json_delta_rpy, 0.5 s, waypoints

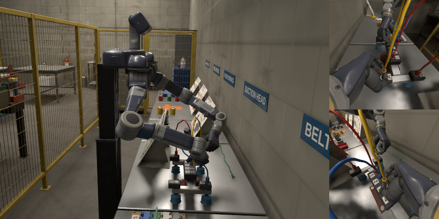R 349 -238 1001, -44 50 -75, 77 64 -3, 3, tips 18 34 106, 18 60 108, 6 46 62, -10 43 55, -22 42 50. L 410 -72 992, -65 -12 -75, -18 98 -1, 4, tips 18 -33 107, 18 -59 108, 7 -45 62, -10 -43 56, -22 -42 51. Base. Camera 253 -1520 1569, -3 97 -23, 100 4 2

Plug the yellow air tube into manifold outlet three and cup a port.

{"right": {"position": {"x": -0.1, "y": 1.2, "z": -4.5}, "rotation": {"roll": 0.0, "pitch": 0.5, "yaw": 0.5}, "grip": 0.00, "thumb": {"thumb_x": 0.6, "thumb_y": 11.1, "thumb_z": -5.9}, "index": {"index_x": 2.1, "index_y": -11.1, "index_z": -6.1}, "middle": {"middle_x": 0.0, "middle_y": 0.0, "middle_z": -0.1}, "ring": {"ring_x": -0.1, "ring_y": 0.2, "ring_z": -0.2}, "little": {"little_x": 0.3, "little_y": 0.0, "little_z": -0.1}}, "left": {"position": {"x": 0.2, "y": 0.0, "z": -1.7}, "rotation": {"roll": 0.1, "pitch": 0.1, "yaw": 0.0}, "grip": 0.00, "thumb": {"thumb_x": 1.1, "thumb_y": -12.0, "thumb_z": -5.9}, "index": {"index_x": 2.1, "index_y": 11.0, "index_z": -7.0}, "middle": {"middle_x": 0.0, "middle_y": 0.0, "middle_z": 0.1}, "ring": {"ring_x": 0.4, "ring_y": -0.5, "ring_z": -0.9}, "little": {"little_x": 0.5, "little_y": 0.0, "little_z": 0.1}}}
